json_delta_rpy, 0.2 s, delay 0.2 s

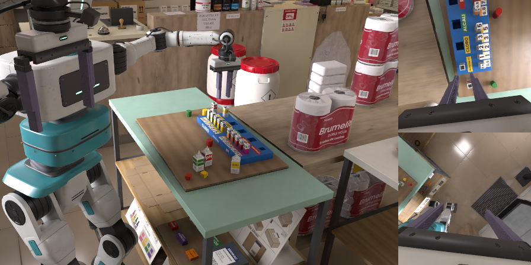R 410 -332 457, 0 0 -100, 0 -100 0, 128. L 295 674 137, 0 0 -100, -61 -79 0, 34. Base. Camera 986 -836 788, -42 79 -45, 87 49 3

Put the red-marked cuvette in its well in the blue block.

{"left": {"position": {"x": -11.8, "y": 5.2, "z": -21.5}}}
